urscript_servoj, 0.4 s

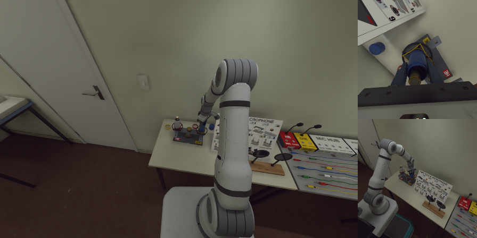R joints 2 39 105 0 36 128, 589 -21 175, 0 0 -100, -76 65 0, 41. Torso joints 597. Base. Camera 4 151 849, 69 0 -72, 1 -100 0
servoj([0.0388, 0.6767, 1.8355, -0.0035, 0.6273, 2.2414])
rq_move(160)
set_torso([0.597])
set_base([0.000, 0.000, 0.0000])

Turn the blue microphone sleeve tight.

servoj([0.0383, 0.6770, 1.8358, -0.0036, 0.6259, 2.8103])
rq_move(125)
set_base([0.000, 0.000, -0.0002])
